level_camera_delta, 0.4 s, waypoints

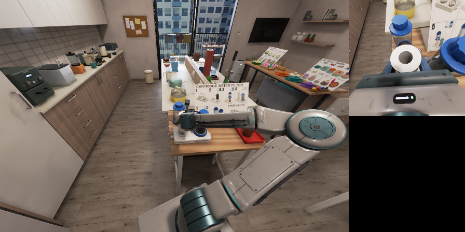R 55 466 556, -2 60 80, 100 0 3, 53. Base. Camera 622, 0 63 78, 100 0 0

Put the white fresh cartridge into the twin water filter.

R500532502500500500490 B500500500
